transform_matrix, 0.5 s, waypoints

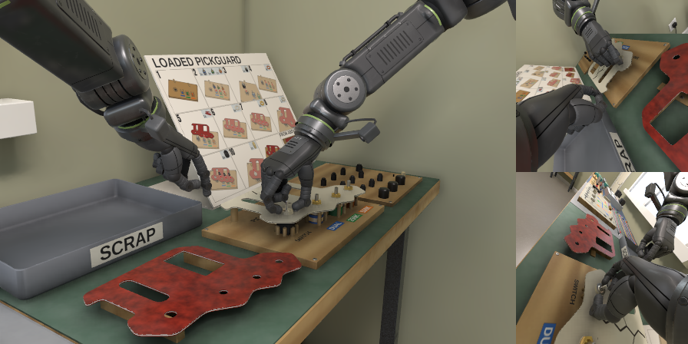R 435 38 29, 1 5 -100, 4 100 5, 10, tips 14 23 90, 14 56 91, 6 36 62, -8 34 55, -18 33 50. L 496 191 66, 13 4 -99, -27 96 0, 0, tips 28 -66 80, 24 -92 102, 5 -33 54, -8 -32 50, -19 -32 46. Base. Camera -68 461 273, 78 -57 -26, -59 -81 1
right matrix: -0.999 0.037 0.012 0.435 0.038 0.998 0.054 0.038 -0.010 0.055 -0.998 0.029; gripper: 0.010; thumb: 0.014 0.023 0.090; index: 0.014 0.056 0.091; middle: 0.006 0.036 0.062; ring: -0.008 0.034 0.055; little: -0.018 0.033 0.050
left matrix: -0.955 -0.267 0.131 0.496 -0.265 0.964 0.036 0.191 -0.136 0.000 -0.991 0.066; gripper: 0.000; thumb: 0.028 -0.066 0.080; index: 0.024 -0.092 0.102; middle: 0.005 -0.033 0.054; ring: -0.008 -0.032 0.050; little: -0.019 -0.032 0.046
base: 0.000 0.000 0.000

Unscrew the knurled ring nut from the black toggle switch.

right matrix: -0.988 -0.154 -0.011 0.432 -0.154 0.986 0.067 0.040 0.001 0.068 -0.998 0.031; gripper: 0.002; thumb: 0.014 0.029 0.089; index: 0.016 0.049 0.090; middle: 0.006 0.036 0.060; ring: -0.008 0.034 0.053; little: -0.018 0.033 0.048
left matrix: -0.955 -0.267 0.131 0.496 -0.264 0.964 0.037 0.191 -0.136 0.001 -0.991 0.066; thumb: 0.027 -0.066 0.080; ring: -0.008 -0.032 0.049; little: -0.018 -0.032 0.046
